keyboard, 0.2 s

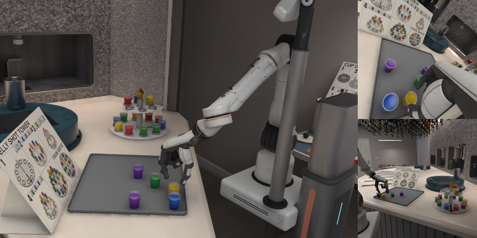R 24 633 1191, 0 100 0, -83 0 55, 30, tips 21 31 176, 21 102 178, 9 62 105, -14 57 94, -30 56 85. Camera 719, 2 33 94, 100 -6 0

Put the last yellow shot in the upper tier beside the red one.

> f13 x1
